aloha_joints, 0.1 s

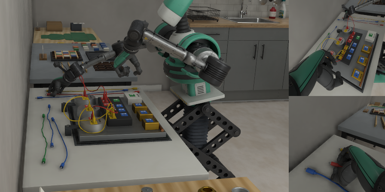R joints 78 42 -82 81 26 -78 139, 685 -288 -3, 52 11 -85, 20 -98 -1, 11, tips 18 28 106, 18 66 108, 7 44 74, -10 40 66, -21 39 60. L joints 85 85 -48 98 119 -101 -9, 396 369 262, -42 -13 -90, -73 64 25, 12, tips 18 -28 106, 17 -66 108, 7 -43 74, -10 -41 66, -22 -39 60. Torso joints 193. Base. Camera 766 1971 680, -24 -93 -29, -97 24 4
[1.478, 1.475, -0.833, 1.705, 2.085, -1.768, -0.164, 0.12, 0.018, -0.028, 0.106, 0.017, -0.066, 0.108, 0.007, -0.043, 0.074, -0.010, -0.041, 0.066, -0.022, -0.039, 0.060, 1.362, 0.731, -1.433, 1.422, 0.457, -1.359, 2.423, 0.12, 0.018, 0.028, 0.106, 0.018, 0.066, 0.108, 0.007, 0.044, 0.074, -0.010, 0.040, 0.066, -0.021, 0.039, 0.060, 0.193, 0.000, 0.000, 0.000]

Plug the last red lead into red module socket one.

[1.479, 1.474, -0.833, 1.705, 2.085, -1.768, -0.164, 0.12, 0.018, -0.028, 0.106, 0.017, -0.066, 0.107, 0.007, -0.043, 0.074, -0.010, -0.041, 0.065, -0.021, -0.039, 0.060, 1.359, 0.726, -1.433, 1.423, 0.454, -1.362, 2.428, 0.09, 0.018, 0.031, 0.106, 0.018, 0.063, 0.108, 0.007, 0.044, 0.074, -0.010, 0.040, 0.065, -0.021, 0.039, 0.059, 0.193, 0.000, 0.000, 0.000]
